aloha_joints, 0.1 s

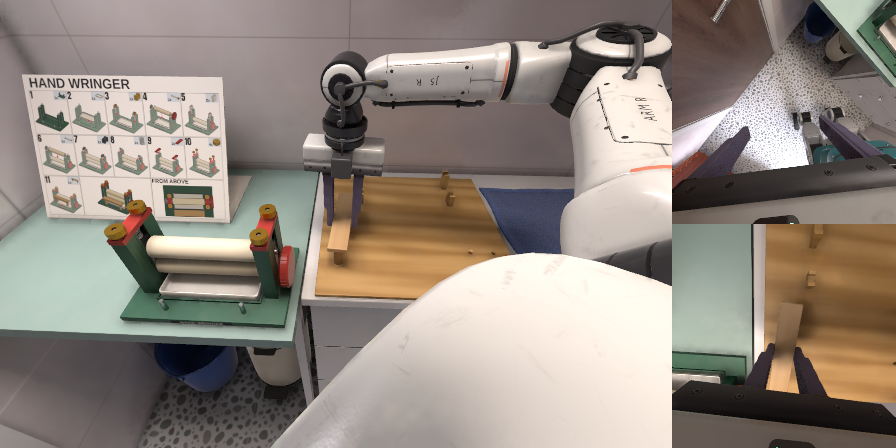R joints 122 72 -125 105 -82 84 84, 420 -402 942, 0 0 -100, -82 -57 0, 35. L joints -12 129 43 110 135 -98 42, 335 286 1176, 0 0 -100, 0 -100 0, 128. Torso joints 358. Base. Head -48 42. Camera 126 -62 1333, 50 -55 -67, -74 -67 0
[-0.206, 2.251, 0.746, 1.916, 2.360, -1.705, 0.737, 1.00, 2.127, 1.264, -2.175, 1.833, -1.433, 1.459, 1.472, 0.27, 0.358, 0.000, 0.000, 0.000, -0.831, 0.734]

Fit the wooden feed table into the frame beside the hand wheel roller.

[-0.206, 2.250, 0.746, 1.917, 2.359, -1.706, 0.737, 1.00, 2.138, 1.262, -2.166, 1.833, -1.424, 1.476, 1.477, 0.19, 0.358, 0.000, 0.000, 0.000, -0.830, 0.734]
